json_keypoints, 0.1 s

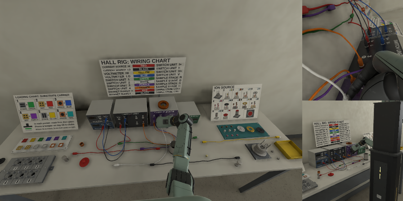R 152 671 56, -2 61 -79, -100 1 4, 0, tips 17 42 148, 23 67 150, 8 54 76, -14 52 68. Base. Head 86 42. Camera 36 82 841, 5 74 -67, 100 -7 0
{"arm": {"points": [155.1, 597.4, 151.1, 162.4, 670.8, 55.9, 142.4, 671.0, 56.7], "thumb": [17.2, 42.4, 148.3], "index": [22.6, 66.6, 150.0], "middle": [8.4, 53.7, 75.8], "ring": [-14.2, 51.6, 67.9]}, "base": [0.0, 0.0, 0.000], "head": [1.499, 0.732]}

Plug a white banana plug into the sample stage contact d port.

{"arm": {"points": [155.6, 604.7, 149.8, 162.9, 678.4, 54.8, 142.9, 678.6, 55.6], "thumb": [24.2, 80.9, 130.5], "index": [28.9, 30.0, 129.9], "middle": [8.3, 53.6, 75.5], "ring": [-14.3, 51.6, 67.0]}}
